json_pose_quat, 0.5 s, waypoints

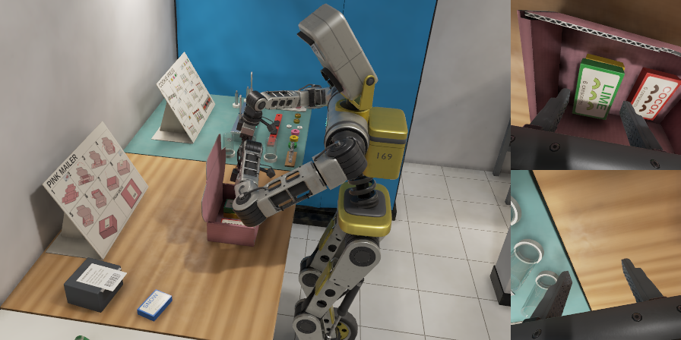R 416 -265 120, 21 0 -98, 0 100 0, 70. L 385 2 64, 21 0 -98, -2 100 0, 70. Base. Camera 122 1460 1099, 12 -84 -52, -99 -16 3
{"right": {"position": [0.416, -0.265, 0.120], "rotation": [0.108, -0.002, 0.994, -0.001], "gripper": 0.070}, "left": {"position": [0.385, 0.002, 0.064], "rotation": [0.105, -0.008, 0.994, 0.001], "gripper": 0.070}, "base": [0.000, 0.000, 0.000]}

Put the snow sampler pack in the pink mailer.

{"left": {"position": [0.388, 0.099, 0.109], "rotation": [0.106, -0.126, 0.986, 0.012]}}
